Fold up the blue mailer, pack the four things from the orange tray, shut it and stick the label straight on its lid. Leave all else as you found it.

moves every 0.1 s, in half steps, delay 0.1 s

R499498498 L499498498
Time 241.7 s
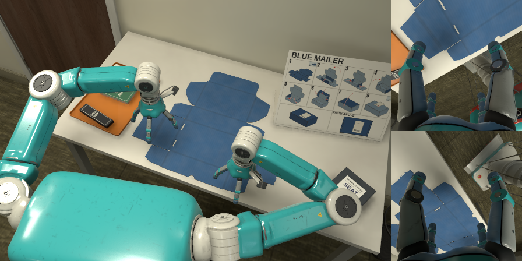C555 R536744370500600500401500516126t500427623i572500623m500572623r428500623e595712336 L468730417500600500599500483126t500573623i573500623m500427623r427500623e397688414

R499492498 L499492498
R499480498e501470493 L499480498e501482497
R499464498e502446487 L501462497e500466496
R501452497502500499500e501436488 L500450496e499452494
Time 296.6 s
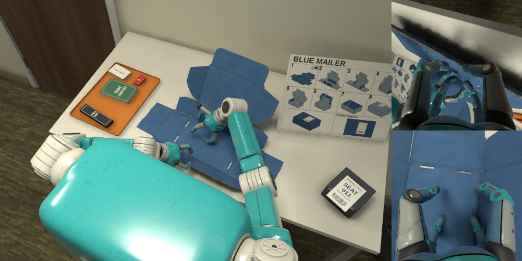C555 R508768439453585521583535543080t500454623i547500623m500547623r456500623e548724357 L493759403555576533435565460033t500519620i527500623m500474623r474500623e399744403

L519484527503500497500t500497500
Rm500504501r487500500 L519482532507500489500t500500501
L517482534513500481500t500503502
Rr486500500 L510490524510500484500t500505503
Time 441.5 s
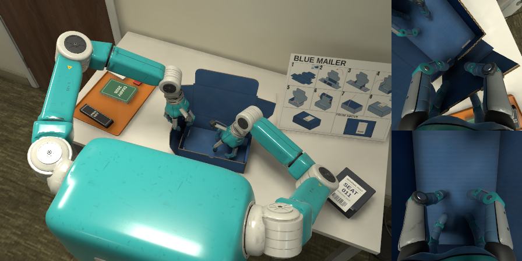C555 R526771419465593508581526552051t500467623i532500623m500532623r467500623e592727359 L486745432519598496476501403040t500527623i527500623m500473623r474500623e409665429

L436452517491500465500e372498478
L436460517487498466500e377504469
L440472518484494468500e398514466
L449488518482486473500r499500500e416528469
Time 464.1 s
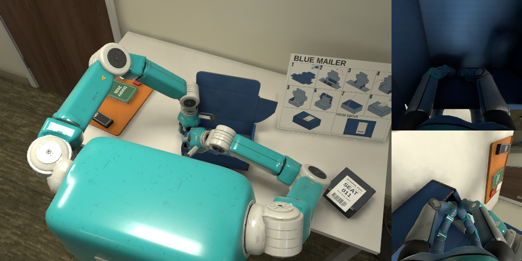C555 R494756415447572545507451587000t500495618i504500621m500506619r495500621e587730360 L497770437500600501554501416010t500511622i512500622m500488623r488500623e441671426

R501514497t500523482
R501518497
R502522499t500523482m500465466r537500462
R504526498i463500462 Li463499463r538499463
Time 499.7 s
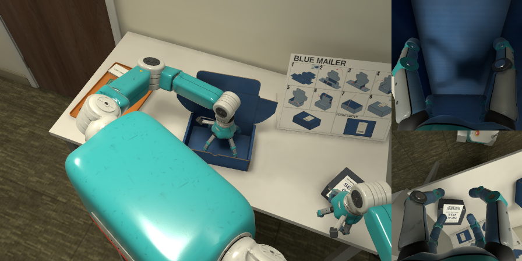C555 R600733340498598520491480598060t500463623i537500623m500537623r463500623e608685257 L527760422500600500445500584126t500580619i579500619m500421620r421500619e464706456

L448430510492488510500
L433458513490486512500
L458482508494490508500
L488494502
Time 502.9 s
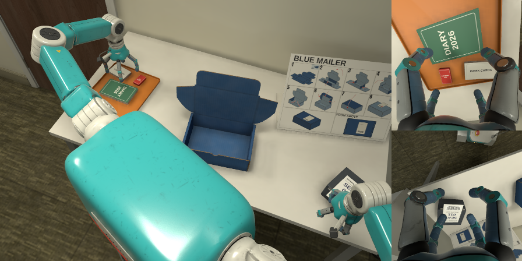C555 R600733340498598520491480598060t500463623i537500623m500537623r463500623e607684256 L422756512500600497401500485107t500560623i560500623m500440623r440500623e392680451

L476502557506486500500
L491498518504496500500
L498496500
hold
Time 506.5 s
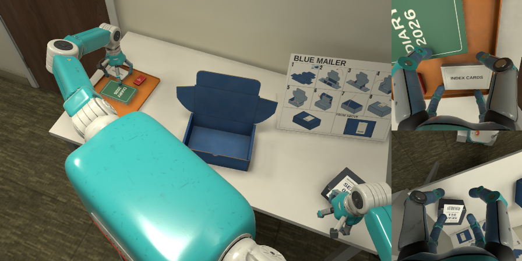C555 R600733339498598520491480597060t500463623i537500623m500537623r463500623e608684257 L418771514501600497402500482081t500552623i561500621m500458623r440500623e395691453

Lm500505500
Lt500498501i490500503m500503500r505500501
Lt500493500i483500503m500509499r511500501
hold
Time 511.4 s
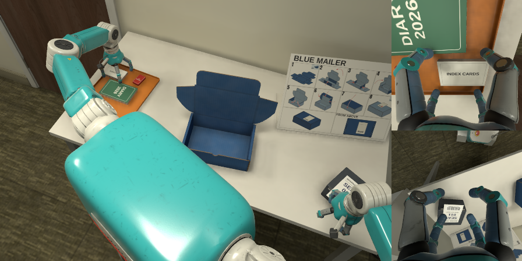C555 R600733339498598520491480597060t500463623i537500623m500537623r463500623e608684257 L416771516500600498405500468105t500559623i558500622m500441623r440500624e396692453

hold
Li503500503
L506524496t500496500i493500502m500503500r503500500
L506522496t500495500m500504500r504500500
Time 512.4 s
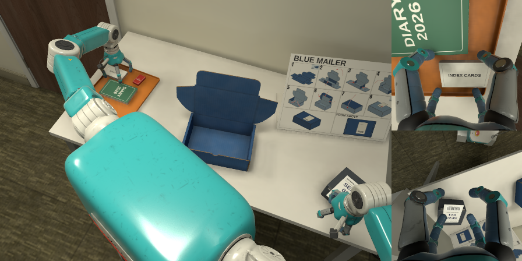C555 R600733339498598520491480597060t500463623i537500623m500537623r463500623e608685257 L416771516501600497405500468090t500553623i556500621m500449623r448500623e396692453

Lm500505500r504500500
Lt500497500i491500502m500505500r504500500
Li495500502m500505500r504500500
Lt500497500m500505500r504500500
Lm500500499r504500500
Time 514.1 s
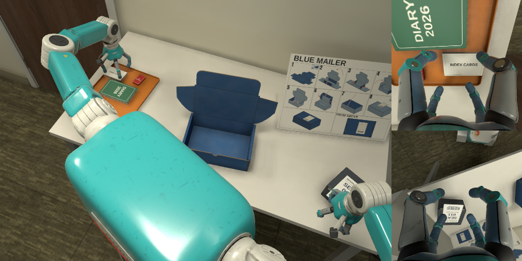C555 R600733340498598520491480598060t500463623i537500623m500537623r463500623e608684257 L417764516500600500405500467086t500552623i552500623m500453623r468500624e393686452

L504494488498502500500r506500500
L522488451496512500500r506500500
L539480417492522498500r506500500
L546478404490524498500r506500500
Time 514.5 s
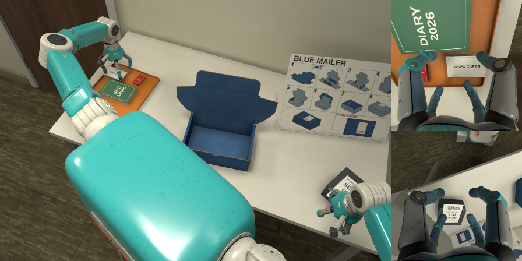C555 R600733340498598520491480598060t500463623i537500623m500537623r463500623e608685257 L420763509500600498404499473086t500552623i552500623m500453623r475500624e390680450

L548478402490524500500r506500500
L548480404490526500500r506500500
L546478404490526498500r506500500
L546478404490524498500r506500500
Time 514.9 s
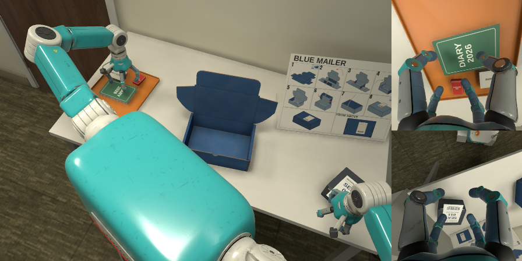C555 R600733340498598520491480598060t500463623i537500623m500537623r463500623e608685257 L431759488499600491400498492086t500552623i552500623m500453623r481500624e387671446

L546478402488524500500r506500500
L546480404488524500500r507500499
L548480406490524500500r507500499
L552478406490524500500r506500499
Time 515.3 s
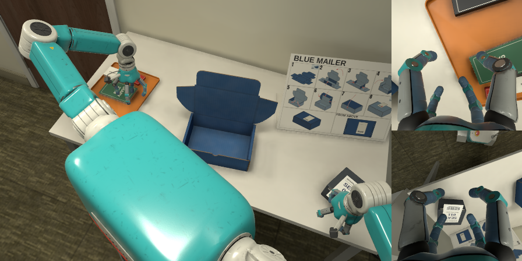C555 R600733340498598520491480598060t500463623i537500623m500537623r463500623e608685257 L441754467497599484401499510086t500552623i552500623m500453623r488500624e387668445

L556478408488526502500r505500500
L563480412486526505500r505500500e529552533
L571482421488526508500r505500500
L577482429488526510500t500494500i493500500m500507500r506500497
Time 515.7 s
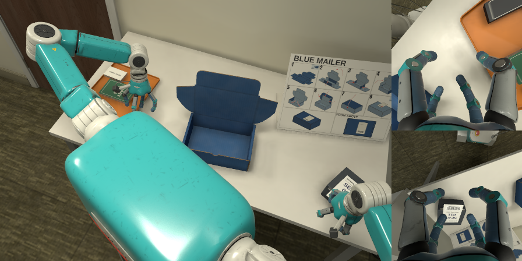C555 R600733340498598520491480598060t500463623i537500623m500537623r463500623e608684257 L454750448491597476404498529086t500552623i552500623m500453623r494500623e393678451

L583484431488526512500t500498500i500500499m500501500r500500499
L590486439492526510500t500494500i496500500m500505500r501500500
L596488448498526504500t500495500i495500500m500505500
L600490458502524496500i495500500
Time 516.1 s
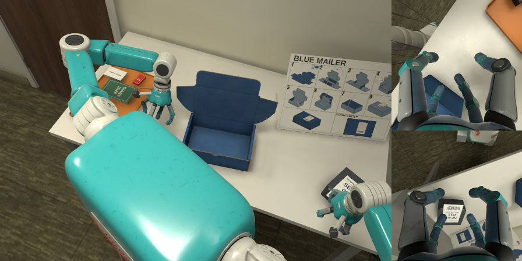C555 R600733340498598520491480598060t500463623i537500623m500537624r463500623e608684257 L475747433479594473413494549075t500546623i548500623m500457623r496500623e416696461

L603494466506524488500t500495500i495500500m500505500
L605496472511524484500t500495500i495500500m500505500
L605496474513524484500t500495500i495500500m500505500e608508500
L605496474511524484500t500495500i495500500m500505500e604486498
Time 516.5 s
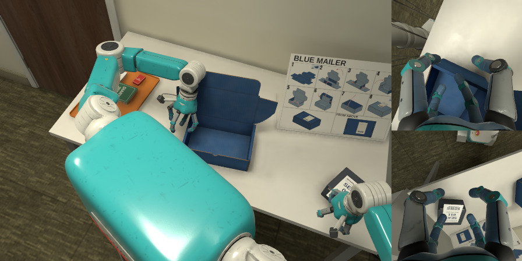C555 R600733340498598520491480598060t500463623i537500623m500537623r463500623e608684257 L495747427482597482422497562065t500541623i543500623m500462623r497500623e441702463

L605498476511524482500t500495500i495500500m500505500e598486490
L605498476513526482500t500494500i495500500m500505500
L601498476513524482500t500494500i495500500m500505500
L601502476513524482500t500494500i495500500m500505500
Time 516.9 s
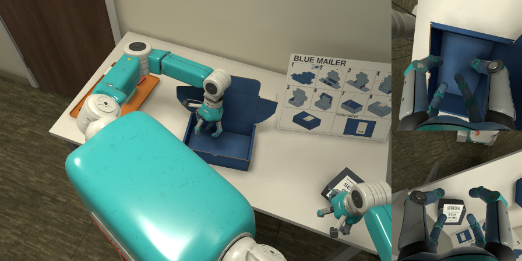C555 R600733340498598520491480598060t500463623i537500623m500537623r463500623e608684257 L521747422493600494436500577052t500534623i537500623m500469623r497500623e462700459

L591514477511522484500t500494500i495500500m500505500
L557540484506514490500t500494500i495500500m500505500
L522564495t500494500i495500500m500506500
L504576500t500494500i495500500m500506500
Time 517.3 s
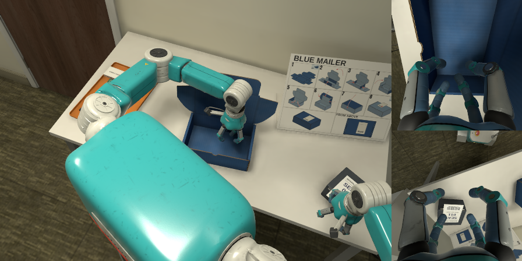C555 R600733339498598520491480598060t500463623i537500623m500537623r463500623e608684257 L535753419499600500445500584041t500528623i532500623m500473623r497500623e472704454

L500572498500500498500t500494500i495500500m500506500
L498554498t500494500i495500500m500506500
L498534498t500494500i495500500m500506500
L498522500t500494500i495500500m500506500
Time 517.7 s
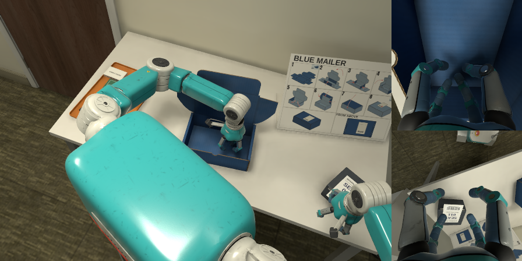C555 R600733340498598520491480598060t500463623i537500623m500537623r463500623e608684257 L535768419500600500445500584026t500520624i526500623m500481624r497500623e471710452

L498514500t500494500i495500500m500506500
L498506500t500494500i495500500m500506500
Lt500494500i495500500m500506500
Lt500494500i495500500m500506500
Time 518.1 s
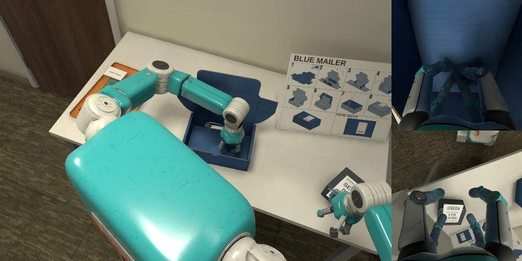C555 R600733340498598520491480598060t500463623i537500623m500537623r463500623e608684257 L535770420500600500445500584014t500513624i521500623m500486624r497500623e471711451

Lt500494499i495500500m500506499
Lt500494499i494500500m500507499
Lt500493499i494500500m500507499
Lt500493499i494500500m500507499
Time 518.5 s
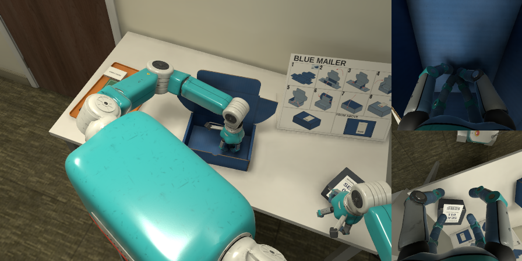C555 R600733340498598520491480598060t500463623i537500623m500537623r463500623e608684257 L535770420500600500445500584006t500509624i516500624m500490625r497500623e471711451

Li494500500
L498496498i494500500
Li494500500
Li494500499
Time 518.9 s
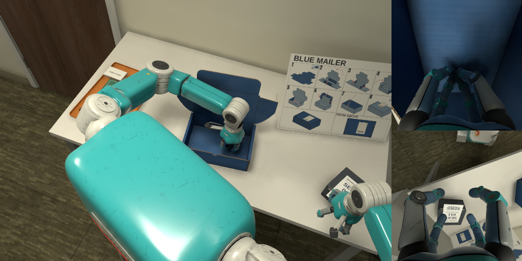C555 R600733340498598520491480598060t500463623i537500623m500537624r463500623e608684257 L535770419500600500445500584004t500508626i510500624m500491626r496500624e471711451

Lm500507496r502500498
L500466500t500505501i506500502m500497501r492500503
L498422500t500535505i535500506m500467505r462500507
L490398502t500555500i557500501m500444500r437500501
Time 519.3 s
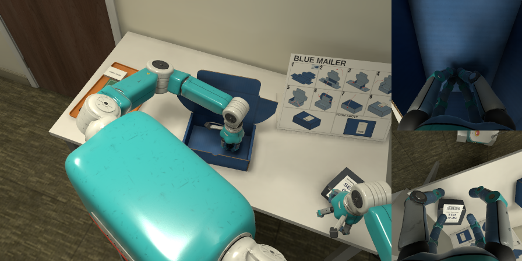C555 R600733340498598520491480598060t500463623i537500623m500537624r463500623e608684257 L535765420500600500445500584008t500511626i510500625m500490626r493500625e471707453

L478398503496502504500t500557495i561500494m500439494r436500494
L450424510492502508500t500541491m500456491
L419460517488504510500t500521493r478500492
L399486522484504511500
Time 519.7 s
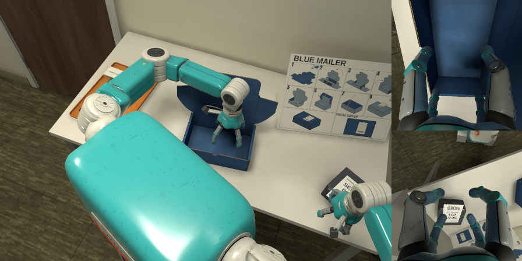C555 R600733340498598520491480598060t500463623i537500623m500537623r463500623e608684257 L527747421497600496446502584126t500573624i570500624m500430624r429500623e463700458

L395496522481504513500
L395498522481504513500
L395498522483504513500t500499500i501500500
L395498522483506513500
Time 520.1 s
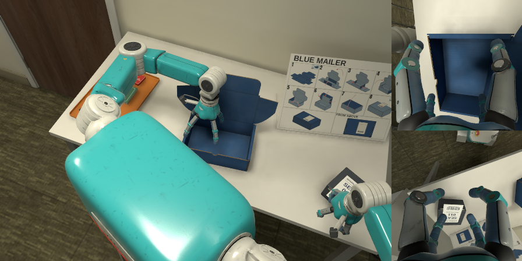C555 R600733340498598520491480598060t500463623i537500623m500537623r463500623e608684257 L505747426488598483448508585126t500577621i576500621m500424622r424500621e442700463

L395500522481506513500
L397500524484504511500
L399500528486504507500
L401504536490504502500e395454482
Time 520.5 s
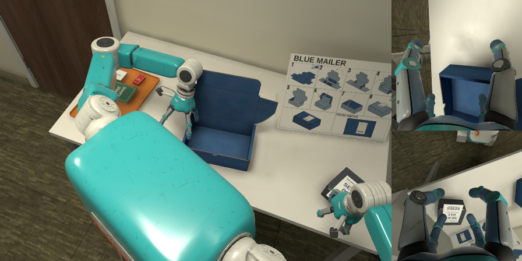C555 R600733340498598520491480598060t500463623i537500623m500537623r463500623e608684257 L482747430479594472450515586126t500576622i576500621m500424622r424500621e420695462

L404506546496504496500
L408508554502502488500
L416512561507502480500
L417512569509502480500
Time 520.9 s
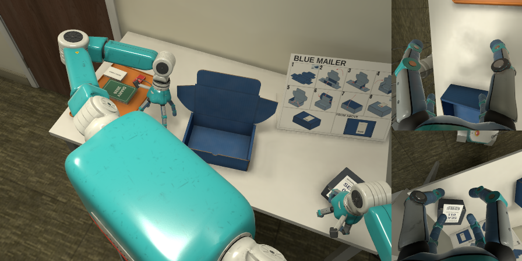C555 R600733340498598520491480598060t500463623i537500623m500537623r463500623e608684257 L461749441484594471453519586126t500576622i576500621m500424622r424500621e397681454

L421512573511504482500
L427512575513504486500
L433510579514504491500
L435510582514504493500
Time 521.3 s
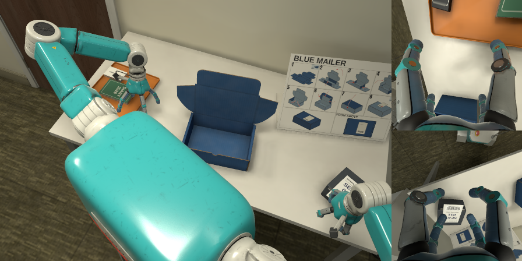C555 R600733340498598520491480598060t500463623i537500623m500537623r463500623e608684257 L443752459496598480458516589126t500576622i576500621m500424622r424500621e387666445

L437510584516504495500
L437508586516504497500
L437508586516504497500
L437510584516504497500
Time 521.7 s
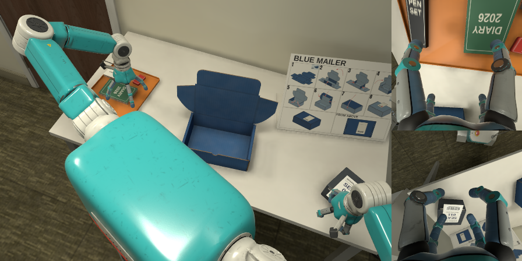C555 R600733340498598520491480598060t500463623i537500623m500537623r463500623e608684257 L430754478499600491462507592126t500576622i576500621m500424622r424500621e385662442

L439510584518506497500
L458506558512504498500
L481500525
L496498502502500500500
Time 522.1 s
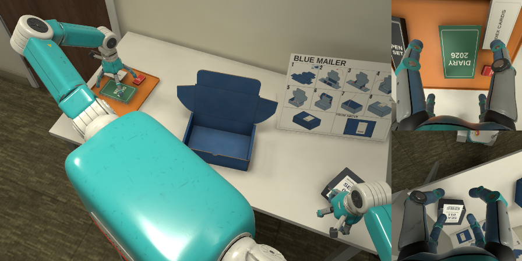C555 R600733340498598520491480598060t500463623i537500623m500537623r463500623e608684257 L420756491500600499464501593126t500576622i576500621m500424622r424500621e385662442

hold
hold
hold
L500498500
L500506500
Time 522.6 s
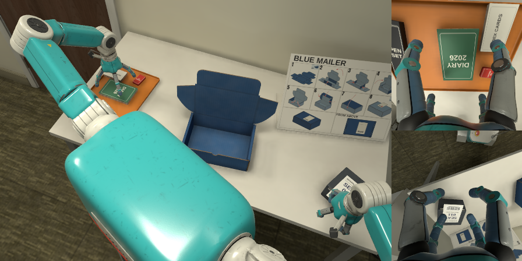C555 R600733340498598520491480598060t500463623i537500623m500537623r463500623e608684257 L420756490500600500464500593126t500576622i576500621m500424622r424500621e385662442

L498532500500498500500
L494556500500496500500
L494558500
L498550500
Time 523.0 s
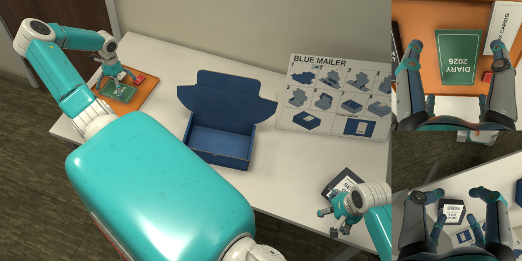C555 R600733340498598520491480598060t500463623i537500623m500537623r463500623e608684257 L420765490500600500463500593126t500576622i576500621m500424622r424500621e385669444

L500538498
L500530498
L498524500
L498522498
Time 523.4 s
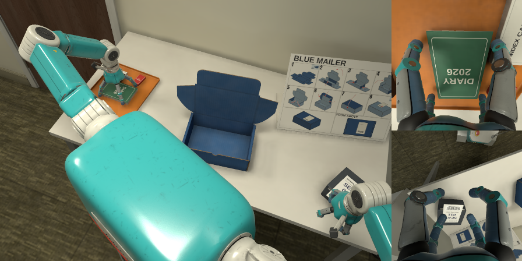C555 R600733339498598520491480598060t500463623i537500623m500537623r463500623e608684257 L420772491500600501463499593126t500578620i576500621m500424622r424500621e386673446

L498520498t500497501
hold
Lt500494503
Lt500493503
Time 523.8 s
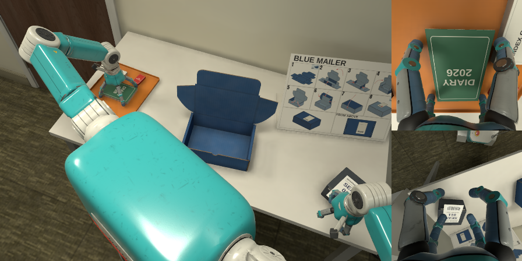C555 R600733339498598520491480597060t500463623i537500623m500537623r463500623e608684257 L420773491499600504462496593126t500581619i576500621m500424622r423500621e386674446

L496506498t500492504
L496482498t500491504
L496456498t500491504
L500436498
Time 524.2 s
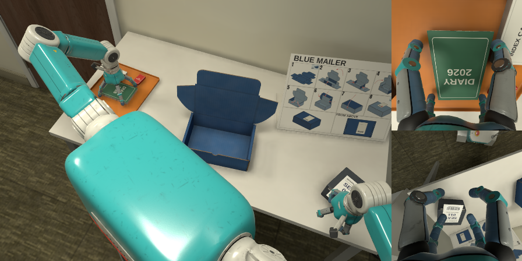C555 R600733340498598520491480598060t500463623i537500623m500537623r463500623e608684257 L419767491499600501463499593126t500572623i576500621m500424622r423500621e385671445

L500438498t500502499
L500464500t500504498
hold
hold
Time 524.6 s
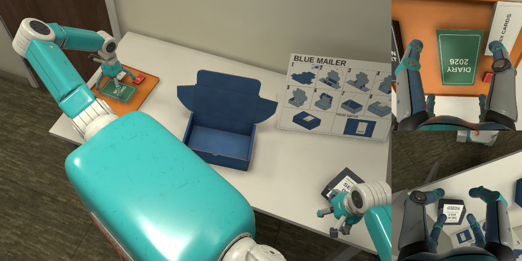C555 R600733340498598520491480598060t500463623i537500623m500537623r463500623e608684257 L420761491500600500463500593126t500575621i576500621m500424622r423500621e385665443

Lt500501500
L498504496t500506497i505500497m500495496r495500497
L492524490500502500500t500507496i506500496m500493495r494500496
L489540484m500494496
L491538484500502500500
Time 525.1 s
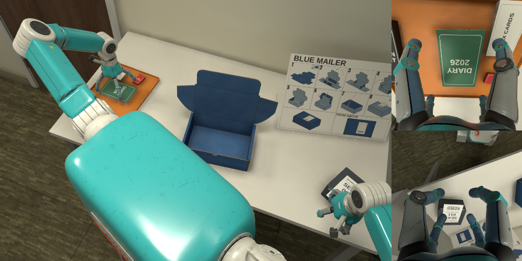C555 R600733340498598520491480598060t500463623i537500623m500537623r463500623e608684257 L419765489500600500463500593126t500581618i580500619m500420619r420500618e385667443

L494528490i502500499
L496522496
L498516498
hold
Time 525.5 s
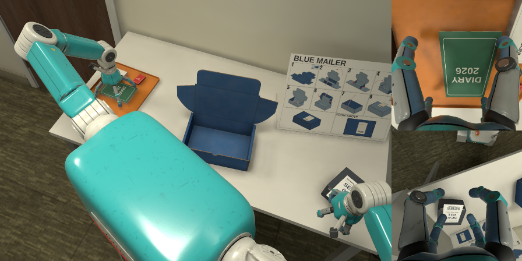C555 R600733340498598520491480598060t500463623i537500623m500537623r463500623e608684257 L418772487500600500464500593126t500583617i583500617m500418617r418500617e385670444

hold
hold
L496498494
L493498486
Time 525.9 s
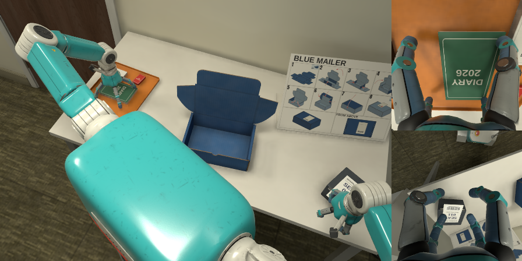C555 R600733340498598520491480598060t500463623i537500623m500537623r463500623e608684257 L418772487500600500464500593126t500583617i583500617m500418617r418500617e385670444

L491498482
L491498482
L491498482
L493494484
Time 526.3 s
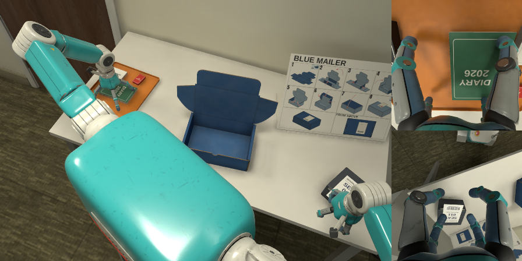C555 R600733340498598520491480598060t500463623i537500623m500537624r463500623e608684257 L416772483500600500464500593126t500583617i583500617m500418617r418500617e384667443

L496484490
L498470498
L504452510
L509442520
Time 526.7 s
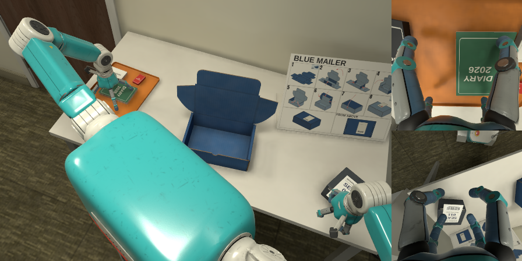C555 R600733340498598520491480598060t500463623i537500623m500537623r463500623e608684257 L416764483500600500464500593126t500583617i583500617m500418617r418500617e384662441

L507458516
hold
hold
hold
hold
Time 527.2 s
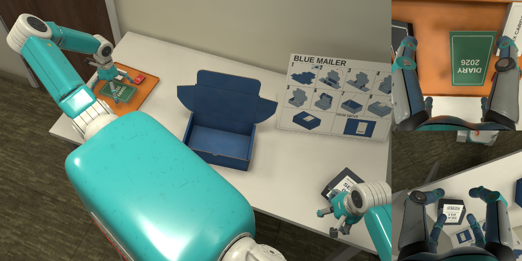C555 R600733340498598520491480598060t500463623i537500623m500537623r463500623e608684257 L417761485500600500464500593126t500583617i583500617m500418617r418500617e385660441

hold
L502516504
L504534506
L502540508
L502536506
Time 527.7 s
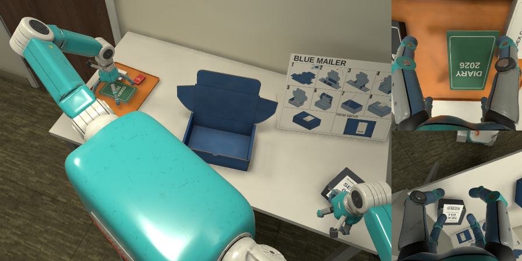C555 R600733340498598520491480598060t500463623i537500623m500537623r463500623e608684257 L417767486500600500464500593126t500583617i583500617m500418617r418500617e385666443

L502528504
L500518500
L498512500
L498510498
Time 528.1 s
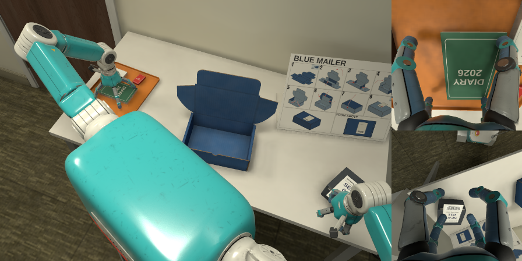C555 R600733340498598520491480598060t500463623i537500623m500537623r463500623e608684257 L417772487500600500464500593126t500583617i583500617m500418617r417500617e385670444

L496506490
L491504480
L487502473r501500501
L487500473t500497502
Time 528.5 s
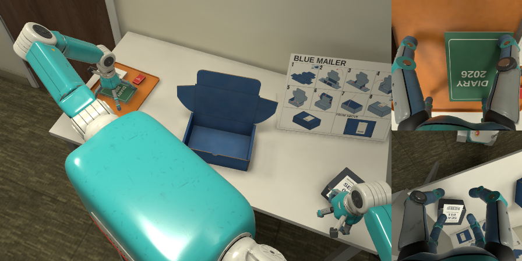C555 R600733340498598520491480598060t500463623i537500623m500537623r463500623e608684257 L416773483500600501464499593126t500585616i583500617m500418617r415500616e384668443

L491486484
L498468496t500496502r503500502
L506446512t500498501
L511436522t500501500r501500500
